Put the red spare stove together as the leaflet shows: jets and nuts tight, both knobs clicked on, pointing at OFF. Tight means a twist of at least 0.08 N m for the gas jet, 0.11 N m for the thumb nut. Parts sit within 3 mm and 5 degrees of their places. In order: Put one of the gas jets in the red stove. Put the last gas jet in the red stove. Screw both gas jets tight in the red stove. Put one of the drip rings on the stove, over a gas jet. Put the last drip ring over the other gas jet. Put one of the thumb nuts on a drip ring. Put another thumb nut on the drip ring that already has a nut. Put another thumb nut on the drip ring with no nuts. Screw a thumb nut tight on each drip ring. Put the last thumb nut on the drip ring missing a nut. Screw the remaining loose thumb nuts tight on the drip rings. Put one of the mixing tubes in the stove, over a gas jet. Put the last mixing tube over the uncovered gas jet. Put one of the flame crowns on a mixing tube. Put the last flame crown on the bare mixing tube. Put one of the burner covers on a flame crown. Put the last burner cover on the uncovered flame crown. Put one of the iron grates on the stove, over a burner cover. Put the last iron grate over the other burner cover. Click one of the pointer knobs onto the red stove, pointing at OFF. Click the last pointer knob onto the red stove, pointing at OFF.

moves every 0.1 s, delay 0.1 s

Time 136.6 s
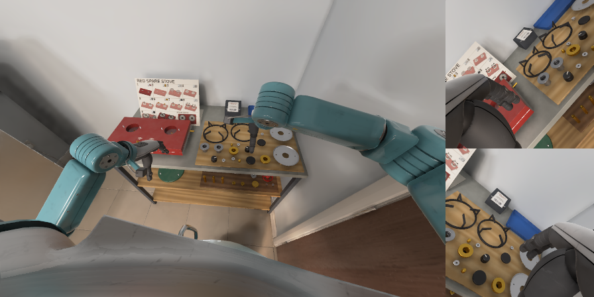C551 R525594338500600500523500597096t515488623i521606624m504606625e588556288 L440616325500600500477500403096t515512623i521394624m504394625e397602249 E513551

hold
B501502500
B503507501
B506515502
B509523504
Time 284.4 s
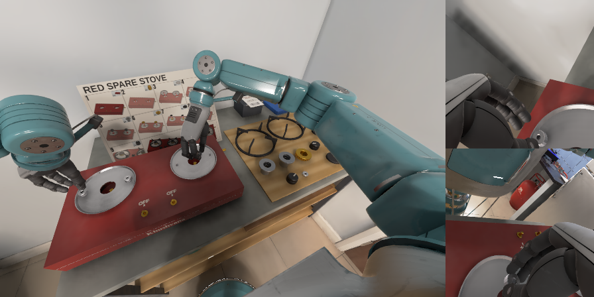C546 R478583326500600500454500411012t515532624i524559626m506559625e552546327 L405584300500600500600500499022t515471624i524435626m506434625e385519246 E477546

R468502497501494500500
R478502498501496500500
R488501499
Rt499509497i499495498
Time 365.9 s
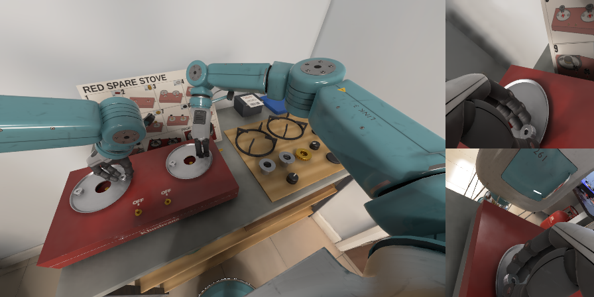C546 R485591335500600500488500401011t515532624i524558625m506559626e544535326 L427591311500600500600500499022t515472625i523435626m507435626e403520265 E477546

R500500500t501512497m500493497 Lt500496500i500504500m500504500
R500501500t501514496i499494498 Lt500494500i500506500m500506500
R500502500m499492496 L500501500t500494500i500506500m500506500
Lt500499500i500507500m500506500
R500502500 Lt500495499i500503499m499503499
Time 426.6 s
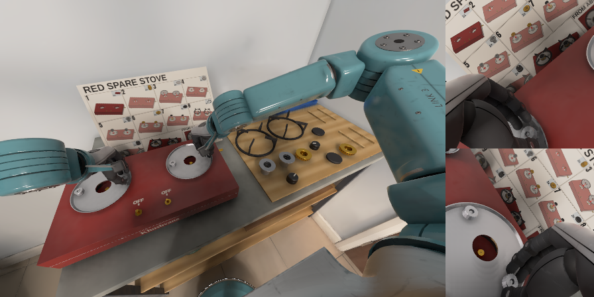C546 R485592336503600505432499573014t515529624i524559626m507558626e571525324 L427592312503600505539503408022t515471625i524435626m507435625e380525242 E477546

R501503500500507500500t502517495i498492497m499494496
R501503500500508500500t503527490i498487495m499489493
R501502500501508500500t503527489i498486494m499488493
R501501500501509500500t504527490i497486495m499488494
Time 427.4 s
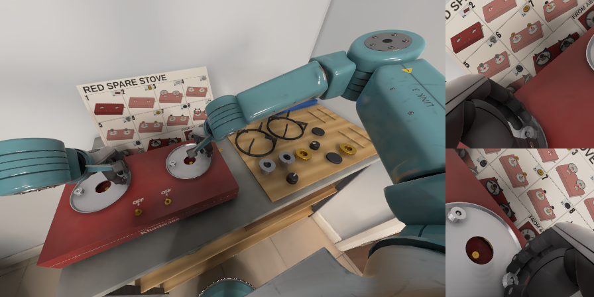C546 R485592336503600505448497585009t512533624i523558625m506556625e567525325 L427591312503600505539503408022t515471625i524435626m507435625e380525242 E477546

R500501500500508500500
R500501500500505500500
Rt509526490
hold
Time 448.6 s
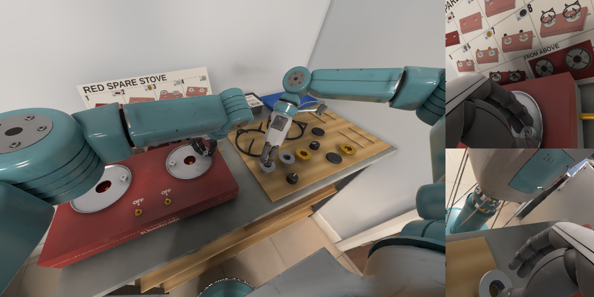C546 R537592330500600500441500420024t515527624i524567626m507567625e603532310 L485592336503600504588499453015t515471625i524442626m507440626e446536281 E477546

L500504500500503501500t503473490i498509496m499510495
L500504500500506501500t503472489i497512495m499511494e494505500
L499503501500508501500m499512494e492506500
L499503501500509501500
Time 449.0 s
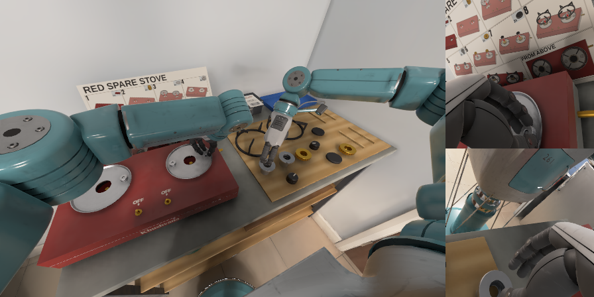C546 R537592330500600500441500420024t515527624i524567626m507567625e603532310 L485592336503600504585500448010t516466624i523442625m506441625e445537281 E477546

L499503501501508500500t502475490
L499503501501508500500m500512494
L499503501500508500500
L499503501500509501500
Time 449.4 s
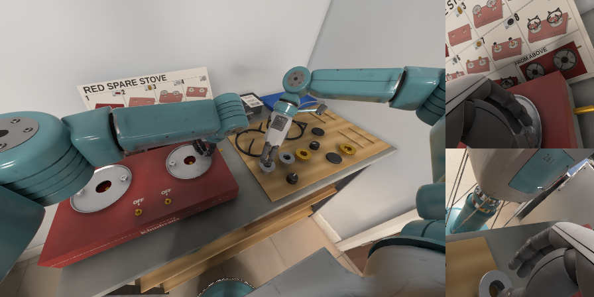C546 R537592331500600500441500420024t515527624i524567626m507567625e603532310 L485592336503600504579500438010t517466624i523442625m505441624e441537281 E477546

L499503501500509501500t499475490i498513495e492505500
L499503501500508500500
L500503502500505500500
hold
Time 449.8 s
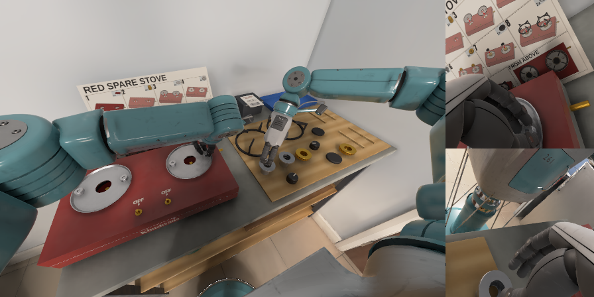C546 R537592330500600500441500420024t515527624i524567626m507567625e603532310 L485592336503600504571501430010t518466624i523442625m505442624e438538281 E477546

Lt496475489m500510495
hold
L500502501
hold
hold
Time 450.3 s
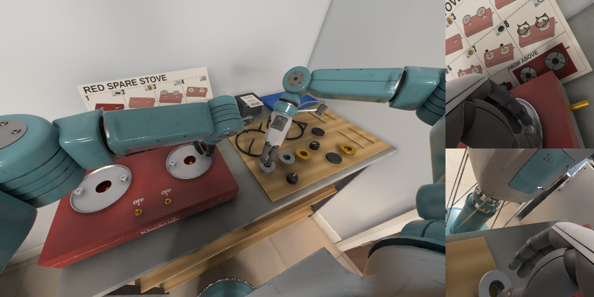C546 R537592330500600500441500420024t515527624i524567626m507567625e603532310 L485592336503600504571501430010t518466624i523442625m505442624e437538281 E477546

L500502501501504500500t495475490
L500502502501506500500
L500502502500508500500
L500502502500508500500
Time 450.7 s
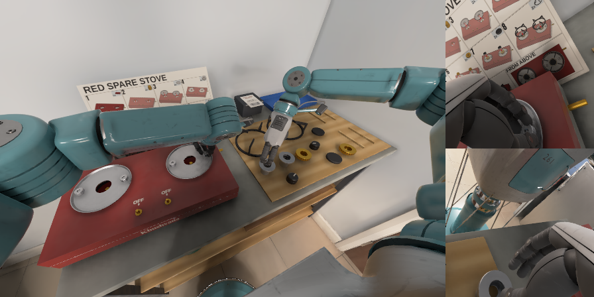C546 R537592330500600500441500420024t515527624i524567626m507567625e603532310 L485592336502600504567502426010t518466624i523442625m505442624e436538281 E477546

L500502501501508500500t494475489e491505499
L500502501501508499500
L500502502500508499500e491508499
L500502502500508500500t493475489m501509496
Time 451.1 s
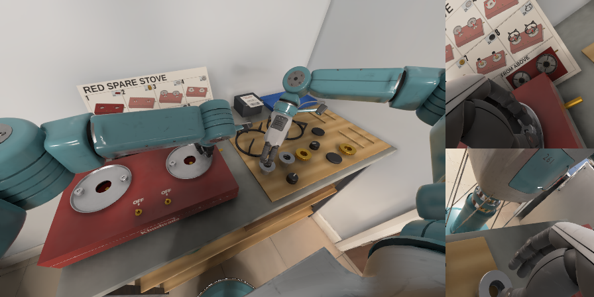C546 R537592330500600500441500420024t515527624i524567626m507567625e603532310 L485592336503600505559502419010t518466624i523442625m505443624e433539280 E477546

hold
hold
Lt492474489
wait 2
L501501502t495487496i499507498m500504499
L501499502t501500500i500501500m500501500
L501498502t500501500i500499500m500499500
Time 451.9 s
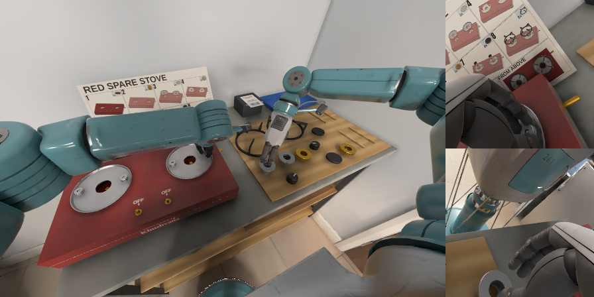C546 R537592330500600500441500420024t515527624i524567626m507567625e603532310 L485592336503600504555502417010t517467624i523441625m505443624e431540280 E477546

L501497501t500501500i500498500m500498500
L501496500t499501500i500497500m500497500
L500496500t500501500i500497500m500497500
hold
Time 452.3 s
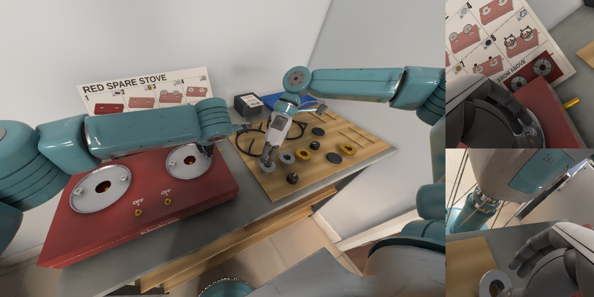C546 R537592330500600500441500420024t515527624i524567626m507567625e603532310 L485591336503600504555502416015t518470624i523439625m505440624e431540280 E477546

Lt499501500i500498500m501497500
Lt498501500
Li501498500m501498501
Lm501498501
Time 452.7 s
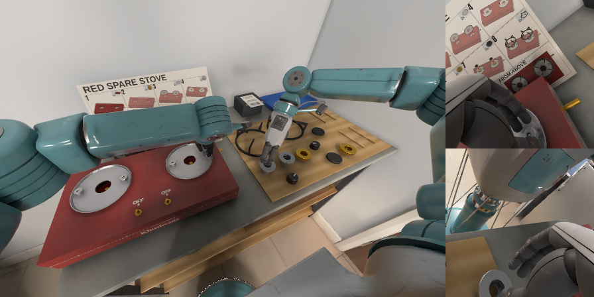C546 R537592330500600500441500420024t515527624i524567626m507567625e603532310 L485591336503600504555502416019t516471624i523437625m506437624e431539280 E477546

Rt500494500i500505500m500505500 L500497500t499501500i500498500
R500501500t500489500i500511500m500511500 L499492500
R500502500t501484500i500515500m500516500 L493489497m500499500
R500502500t501485500i500514500m500514500 L483489494
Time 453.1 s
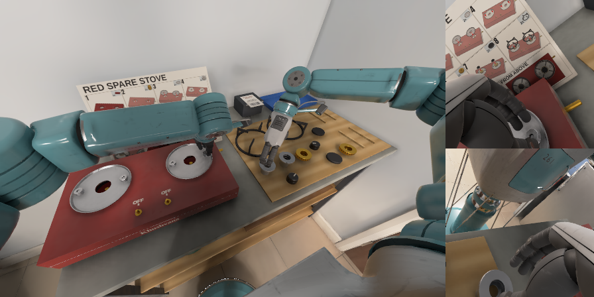C546 R537592330500600500441500420039t515520624i524574626m507574625e603532310 L484588336503600505555502416022t515472624i523435625m507435625e431539280 E477546

L471490490
R500501500 L463491487500499500500
L457491484
L453491483499498501500
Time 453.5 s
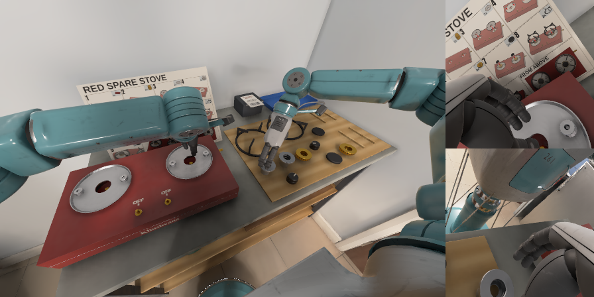C546 R537593330500600500441500420062t515508624i524585626m507585625e603532310 L472584331503600505555502417022t515472624i523435625m507435625e420537277 E477546

L450492482
L449492482e457495473
L449493482499499500500e459494470
L450493482499498500500e461496467
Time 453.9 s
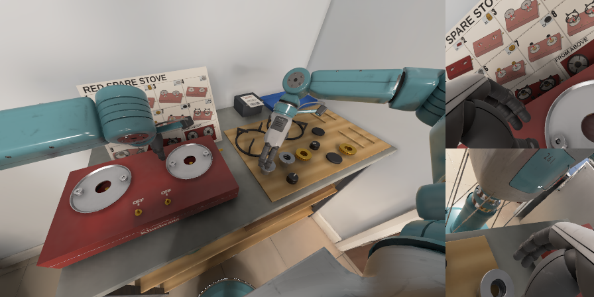C546 R537593330500600500441500420063t516507624i524585626m507585625e603532310 L451581324503600505556502417022t515472624i523435625m507435625e401536267 E477546

L450494482498498500500e464498465
L449493482499498501500e466499462
L449493482499499501500e469500460
L449493482499499501500e472499458
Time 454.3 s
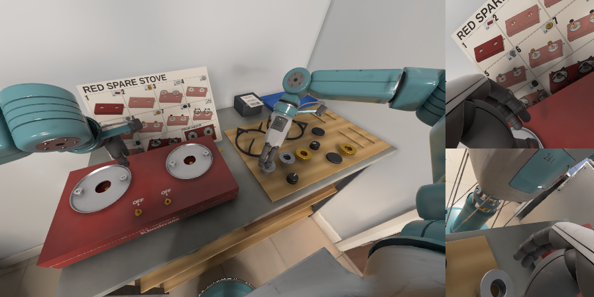C546 R537593330500600500441500420063t516507624i524585626m507585625e603532310 L429578316502600504558502419022t515472624i523435625m507435625e385534252 E477546

L450494481e476500457
L450495481499498500500e479501456
L449495482499498500500e483503457
L449495482e486503457
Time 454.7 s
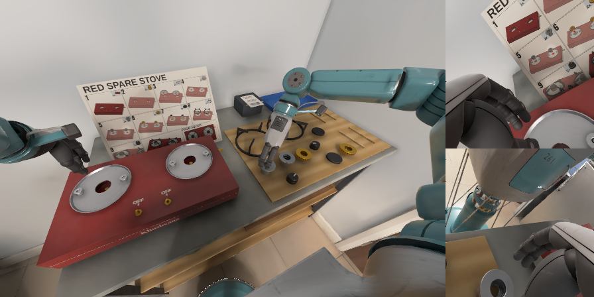C546 R537593330500600500441500420063t516507624i524585626m507585625e603532310 L408575308502600503560501420022t515472624i523435625m507435625e375535234 E477546

L449495482499499501500e489502458
L449494482500498501500
L449494482
L449496481499498500500
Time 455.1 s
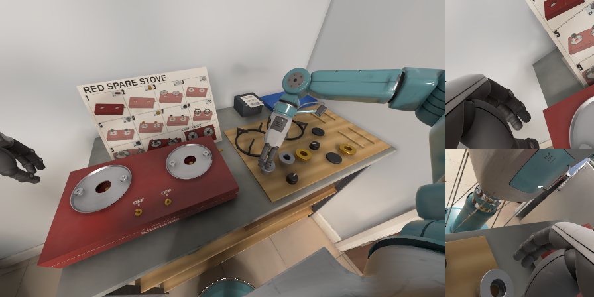C546 R537593331500600500441500420063t516507624i524585626m507585625e603532310 L387573301501600502561501421022t515472624i523435625m507435625e370536216 E477546

L449496482
L450495482499499501500
L449495481500498501500
L449496481
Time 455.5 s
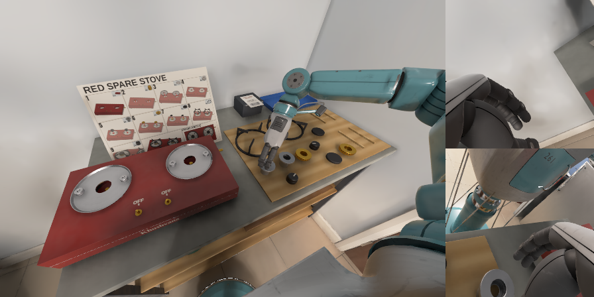C546 R537593331500600500441500420063t516507624i524585626m507585625e603532310 L365571293501600501563500422022t515472624i523435625m507435625e369538203 E477546

L449496482
L449497482499499501500
L455497484499498501500
L465498487
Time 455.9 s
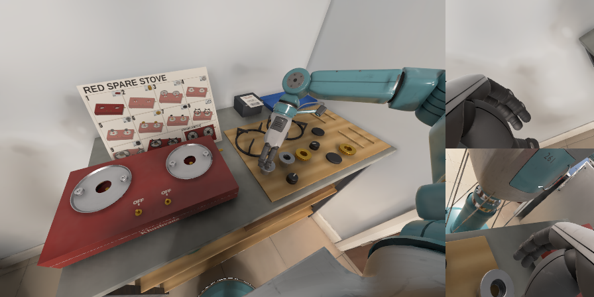C546 R537593331500600500441500420063t516507624i524585626m507585625e603532310 L344570285501600500564500423022t515472624i523435625m507435625e369539196 E477546

L478499492
L490500496
hold
hold
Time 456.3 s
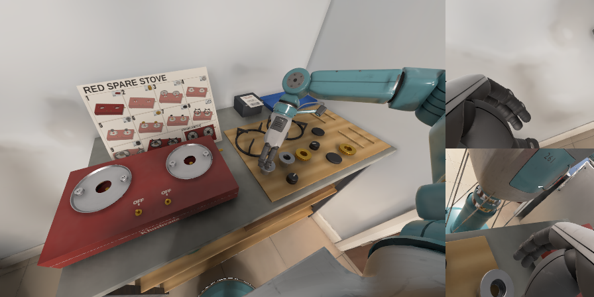C546 R537593331500600500441500420063t516507624i524585626m507585625e603532310 L336569282500600500565500424022t515472624i523435625m507435625e369539195 E477546

hold
R500508500
R501516501
R502520502
R501519501
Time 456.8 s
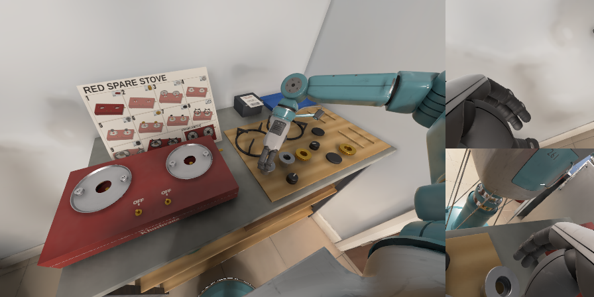C546 R537598331500600500441500420063t516507624i524585626m507585625e603533310 L336570282500600500565500424022t515472624i523435625m507435625e369539195 E477546

R500514500
R500508500
hold
R500501500
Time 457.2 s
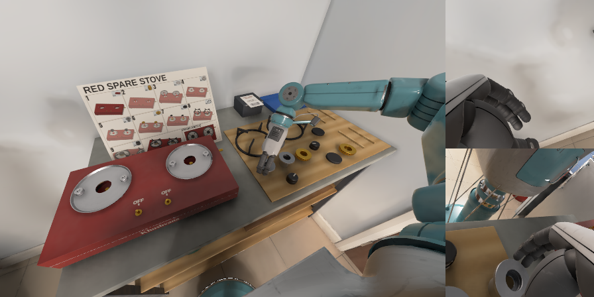C546 R538603331500600500441500420063t516507624i524585626m507585625e602535311 L336569282500600500565500424022t515472624i523435625m507435625e370539195 E477546

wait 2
Rt500506500i500496500m500495500
hold
Rt500506500i500496500m500495500
Rt499505500i500495500m500495500
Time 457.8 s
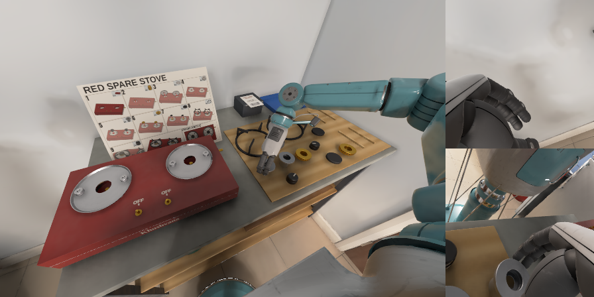C546 R538603331500600500441500420056t516511624i524583626m507582625e602535311 L336569282500600500565500424022t515472624i523435625m507435625e369539195 E477546

Ri500495500m500499500
Rt500499500i500495500
Rt500503500i500499500m500498500
Rt501509499i499497499m500495499
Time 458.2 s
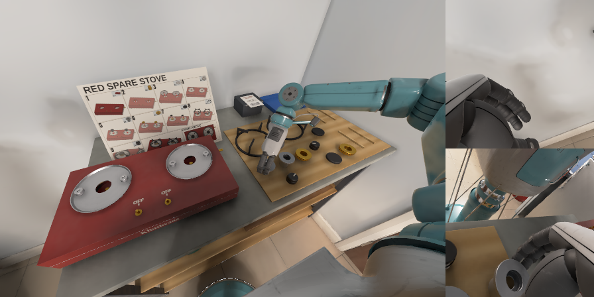C546 R538603331500600500441500420052t515513625i524579626m507580626e602535311 L336569282500600500565500424022t515472624i523435625m507435625e369539195 E477546

Rt501515498i499495499m499493498
Ri499494499
R500497500t501514498i499493499m500492498
R500491500
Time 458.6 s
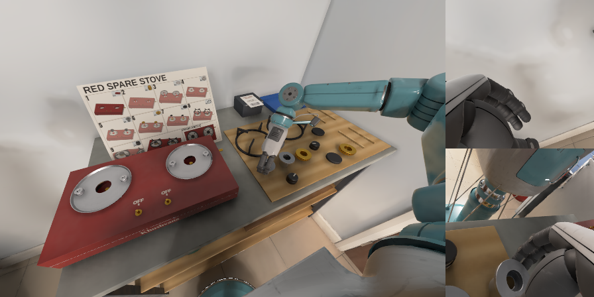C546 R538603331500600500441500420049t515515624i524578625m506579625e602535311 L336569282500600500565500424022t515472624i523435625m507435625e369539195 E477546

R497484499500501500500
R493477498500502500500
R485470497500505500500e498487500
R476467495500508500500e493484503
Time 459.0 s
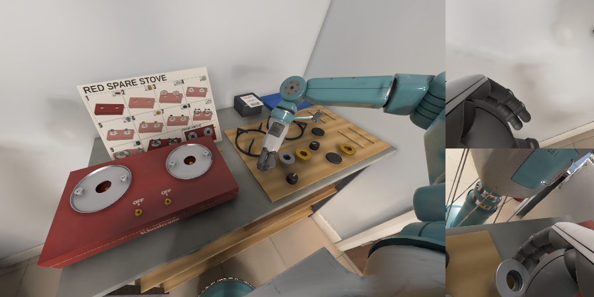C546 R536597331500600500439500420049t515515624i524578625m507579625e602534311 L336569282500600500565500424022t515472624i523435625m507435625e369539195 E477546

R465468493500510500500e490484505
R456471491500513500500e484485508
R451476490500515500500e480484510 Le499496499
R448481489500516501500e477483510
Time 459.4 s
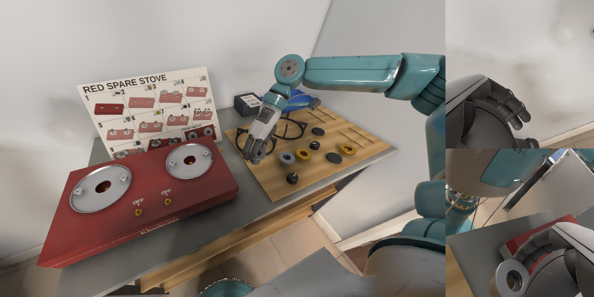C546 R523583328500600500429501430049t515515624i524578625m507579625e598527313 L336569282500600500565500424022t515472624i523435625m507435625e369539195 E477546

R446485489500516501500e472482511
R445489489500517501500e468480510
R444492489500517501500e465480509
R445494489500517501500e461479507
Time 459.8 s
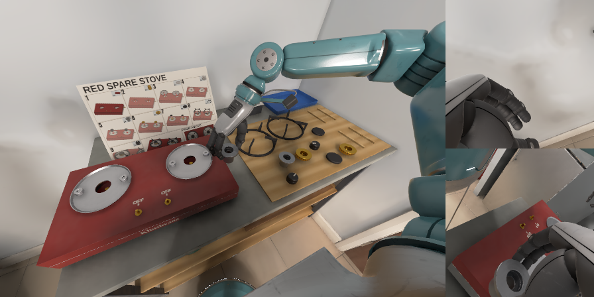C546 R500577323501600500414501449049t515515624i524578625m507579625e586519317 L336569282500600500565500424022t515472624i523435625m507435625e370538195 E477546

R444495489500517501500e456476504
R444497489500517501500e453474500
R444498489500517501500
R444499489501517501500
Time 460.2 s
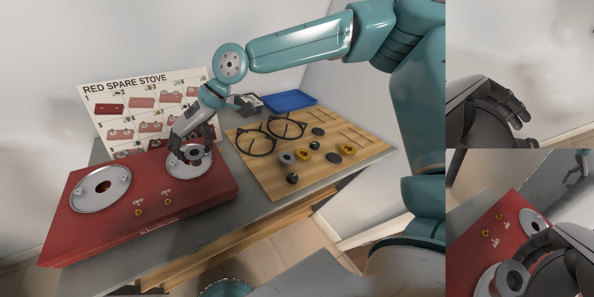C546 R477575318501600500404501471049t515515624i524578625m507579625e568509319 L336569282500600500565500424022t515472624i523435625m507435625e370538195 E477546

R444501489501518501500e441473483
R444502489501518501500e440477479
R444502490501517501500e441487479
R443502490501517501500e444496479
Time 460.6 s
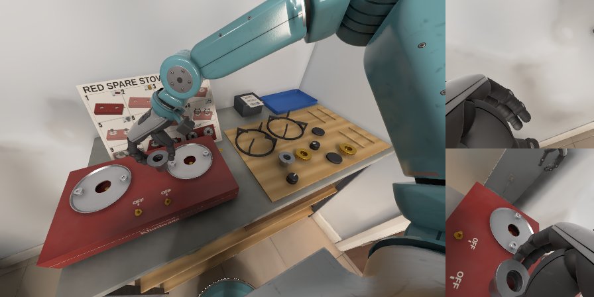C546 R454575314501600500400501496049t515515624i524578625m507579625e544499313 L336569282500600500565500424022t515472624i523435625m507435625e370538195 E477546

R443504489500517501500e445504479
R443505489500517501500e447512480
R448505490501516501500e452517482
R456505491501514501500e460521486
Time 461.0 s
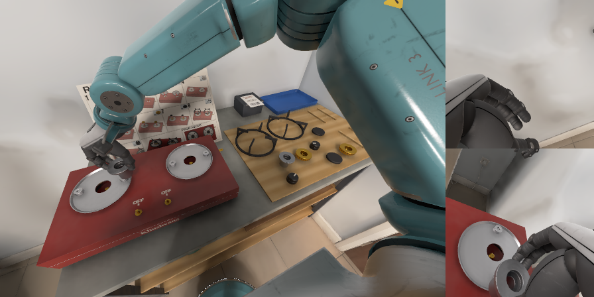C546 R431576309501600499402501520049t515515624i524578625m507579625e521500305 L336569282500600500565500424022t515472624i523435625m507435625e370538195 E477546

R466504494501510501500e471520490
R477503497501507501500e481516494
R487501499501504501500
R495500500
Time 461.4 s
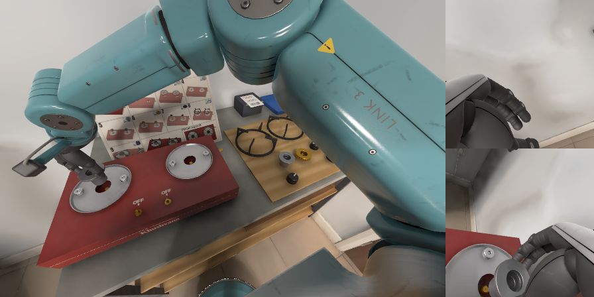C546 R416578306500600500406500535049t515515624i524578625m507579625e508508301 L336569282500600500565500424022t515472624i523435625m507435625e370538195 E477546

hold
hold
hold
R500511500500500499500e499509504
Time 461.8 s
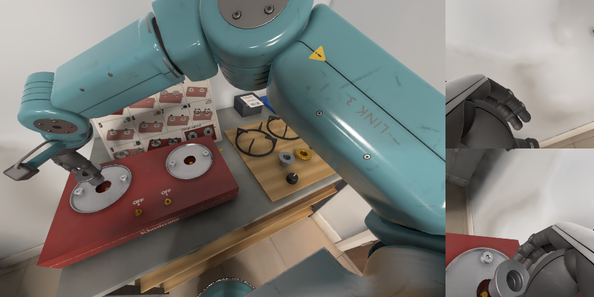C546 R414578306500600500407500536049t515515624i524578625m507579625e507509300 L336569282500600500565500424022t515472624i523435625m507435625e370538195 E477546

R499522500t500514498m500493499e495517506
R499525500e496520508
R500519501e498517508
R501514500e499513507
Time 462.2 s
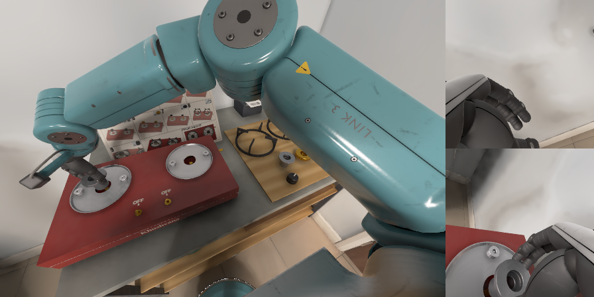C546 R414585306501600500407501536049t515515624i524578625m507579625e506514302 L336569282500600500565500424022t515472624i523435625m507435625e370538195 E477546

R500510500e500510504
R500508500e500509504
R500507500e500509504
R500507500e499510504
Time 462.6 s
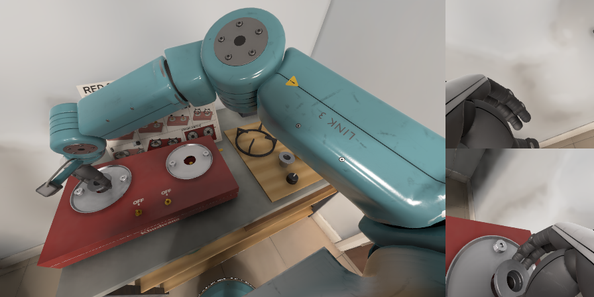C546 R414590306501600500407500536049t515515624i524578625m507579625e506519305 L336569282500600501565500424022t515472624i523435625m507435625e370538195 E477546

R500504500e501506503
Re500504502
R500501500
hold
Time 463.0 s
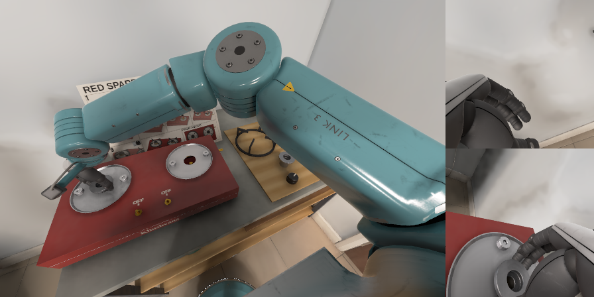C546 R414592306501600500407501536049t515515624i524578625m507579625e506522306 L336569282500600500565500424022t515472624i523435625m507435625e370538195 E477546

hold
hold
R500501499t500507500i500497500m500496500
R500502500t500499500i500499500m500499500e500505502
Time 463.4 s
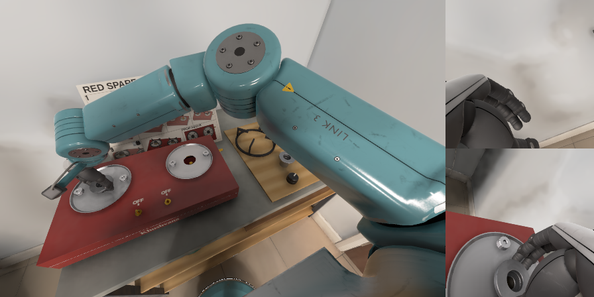C546 R414592306501600500407500536049t515515624i524578625m507579625e506522306 L336569282500600500565500424022t515472624i523435625m507435625e370538195 E477546

Ri500501500m500501500e501504502
Rt500499500i500502500m500502500
Rt500499500i500503500m500503500
R500500500t500498500i500503500m500504500
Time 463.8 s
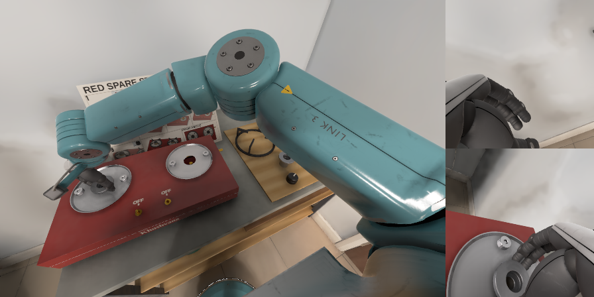C546 R414593306500600500407500536052t515512624i524579625m507580625e506524307 L336569282500600500565500424022t515472624i523435625m507435625e369538195 E477546

R500495500t500495500i500505500m500507500e501502502
R501489500t500496500m500507500e503502504
R508484502i500503500m500503500e509498508
R516481503e517496513
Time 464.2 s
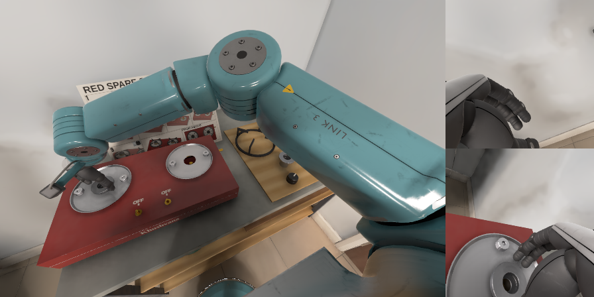C546 R414591306501600500407500536062t515508624i524584625m507586625e507524307 L336569282500600500565500424022t515472624i523435625m507435625e370538195 E477546

R528483506m500499500e529502522
R539488509e540508528
R548492512e546505527
R552495513e550497522
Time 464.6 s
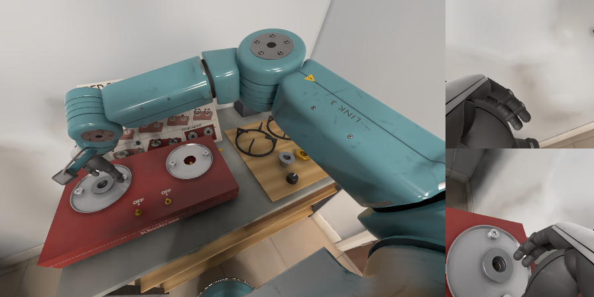C546 R425584308500600501407500536063t515508624i524585625m507586625e519524316 L336569282500600500565500424022t515472624i523435625m507435625e370538195 E477546

R554497512
R555498512
R555499513
R554500513e555498506
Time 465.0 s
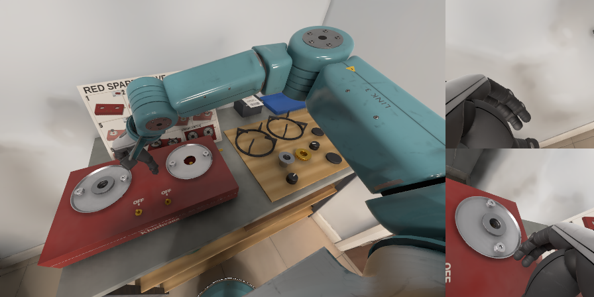C546 R447582314500600501407500536063t515508624i524585625m507586625e540524324 L336570282500600500565500424022t515472624i523435625m507435625e370538195 E477546

R554501512e554497501
R554502512
R555502512
R555503512
